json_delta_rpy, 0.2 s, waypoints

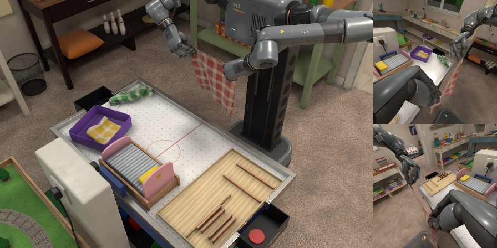R 350 -120 305, -58 41 -70, 74 62 -25, 0, tips 16 39 124, 24 51 125, 6 48 125, -13 48 121. L 352 102 307, -58 -40 -71, -74 63 24, 0, tips 15 -39 124, 24 -49 125, 6 -50 126, -13 -48 121. Base. Camera 1235 751 1070, -50 -52 -69, -70 72 -4

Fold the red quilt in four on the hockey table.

{"right": {"position": {"x": 0.6, "y": -0.4, "z": -0.2}, "rotation": {"roll": 0.1, "pitch": 0.3, "yaw": -0.3}, "thumb": {"thumb_x": 4.0, "thumb_y": 25.8, "thumb_z": -10.7}, "index": {"index_x": -1.0, "index_y": -16.3, "index_z": -7.4}, "middle": {"middle_x": 0.0, "middle_y": -7.9, "middle_z": -4.1}, "ring": {"ring_x": -0.5, "ring_y": 0.7, "ring_z": 0.0}}, "left": {"position": {"x": 0.4, "y": 0.3, "z": -0.6}, "grip": 0.01, "thumb": {"thumb_x": 5.2, "thumb_y": -26.0, "thumb_z": -10.9}, "index": {"index_x": -0.9, "index_y": 15.4, "index_z": -6.9}, "middle": {"middle_x": 0.0, "middle_y": 9.6, "middle_z": -5.1}, "ring": {"ring_x": -0.4, "ring_y": -0.6, "ring_z": -0.1}}, "base": {"forward": 0.1, "left": 0.0, "turn_left": 0.0}}
